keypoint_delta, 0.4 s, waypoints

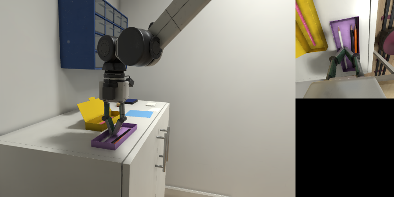R -98 202 568, 0 100 0, 97 0 -25, 0. Camera 219, 1 17 99, 100 -4 0

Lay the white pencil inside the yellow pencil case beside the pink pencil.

R508501498
